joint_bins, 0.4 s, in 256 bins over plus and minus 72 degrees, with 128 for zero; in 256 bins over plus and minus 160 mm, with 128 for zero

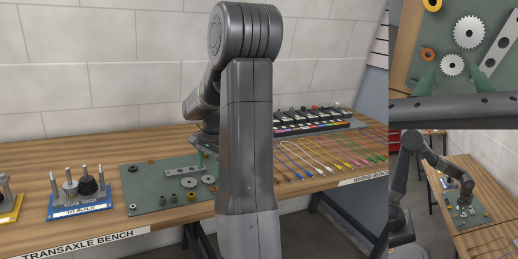R joints 9 32 92 1 56 -126, 504 -132 50, 0 1 -100, 89 46 0, 61. Torso joints 429. Base. Camera -138 215 564, 82 -36 -45, -38 -92 6

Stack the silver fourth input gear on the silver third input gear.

129 129 128 128 127 126 141 128 128 128 128
